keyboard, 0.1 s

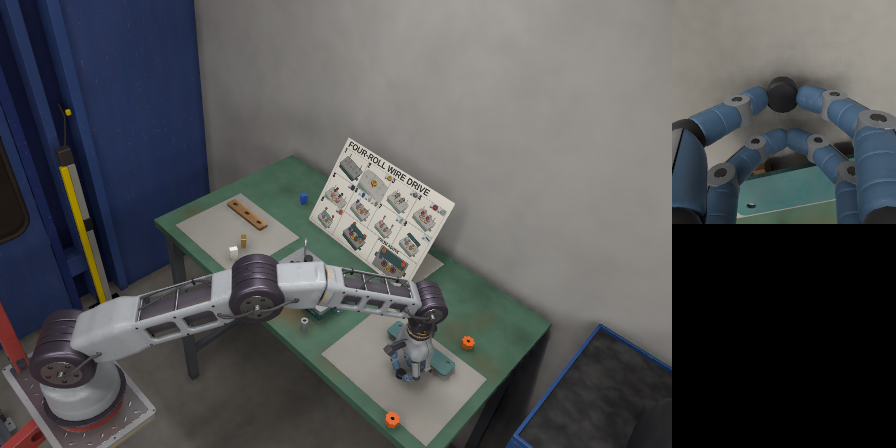R 278 1135 786, -1 100 1, -51 -1 86, 19, tips 18 -18 146, 18 17 146, -18 7 144, -18 -4 144. Base. Camera 1156, 6 65 76, 100 -9 0

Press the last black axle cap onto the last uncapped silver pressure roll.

> a10 r10 w14 q1 x15
